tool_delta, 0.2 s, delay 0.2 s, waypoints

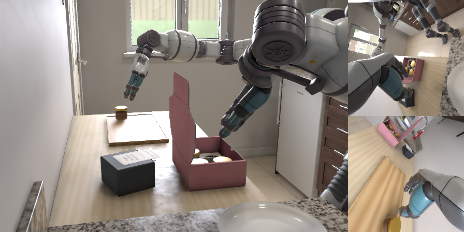R -177 304 1489, -37 93 -1, -3 -2 -100, 54, tips 21 21 154, 30 95 155, 6 95 155. L 120 219 735, -49 85 20, -38 0 -92, 36, tips 22 -30 153, 30 -86 154, 6 -87 154. Base. Camera 445, 0 26 97, 100 0 0

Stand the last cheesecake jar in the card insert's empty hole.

R456448519504496500500t500499500i500500500m499500500 L500499500501500500501t500501500i500499500m500499500 B500500500
